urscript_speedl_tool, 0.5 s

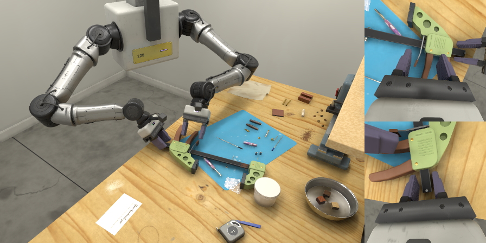R -72 696 780, 63 74 -24, -36 0 -93, 32. L 39 659 785, -23 73 -65, -95 -1 32, 58. Base. Camera 723, 0 61 80, 100 0 0

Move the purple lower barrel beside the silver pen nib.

speedl(in_tool([0.021, 0.004, -0.030, 0.00, 0.00, 0.00]), a=5) # right
rq_move(131) # right
speedl(in_tool([0.061, -0.069, 0.018, 0.39, -0.21, -0.55]), a=5) # left
rq_move(197) # left
set_base([0.000, 0.000, 0.000])
